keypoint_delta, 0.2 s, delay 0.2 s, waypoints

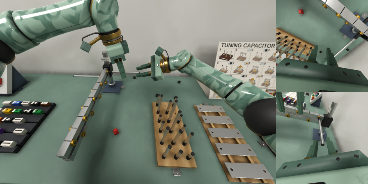R 5 276 446, -88 40 27, 3 -50 86, 28. L -63 225 357, 17 98 3, -26 2 97, 28. Base. Head 17 43. Camera 429, 0 68 73, 100 0 0

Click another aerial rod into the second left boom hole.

R537484477499500499500501499 L500500500501499501501499501 B500500500
